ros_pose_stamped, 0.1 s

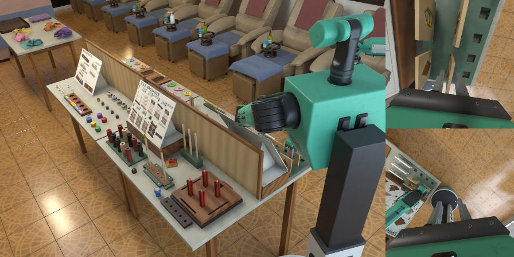R 454 -358 1313, 0 0 -100, -29 -96 0, 38. L 482 -124 902, 1 0 -100, 39 -92 0, 26. Base. Camera -871 708 2166, 81 -16 -57, -23 -97 -7
right_pose: {position: {x: 0.4537, y: -0.3576, z: 1.3131}, orientation: {x: -0.989, y: 0.148, z: 0.002, w: 0.001}}
right_gripper: {position: 0.0377}
left_pose: {position: {x: 0.4823, y: -0.1241, z: 0.9020}, orientation: {x: 0.980, y: 0.199, z: 0.003, w: 0.000}}
left_gripper: {position: 0.0257}
base: {forward: 0.0000, left: 0.0000, turn_left: 0.000}

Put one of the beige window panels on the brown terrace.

right_pose: {position: {x: 0.4537, y: -0.3578, z: 1.3131}, orientation: {x: -0.989, y: 0.148, z: 0.002, w: 0.000}}
left_pose: {position: {x: 0.4824, y: -0.1241, z: 0.9029}, orientation: {x: 0.980, y: 0.199, z: 0.003, w: 0.000}}
left_gripper: {position: 0.0000}
base: {forward: 0.0000, left: -0.0001, turn_left: 0.000}
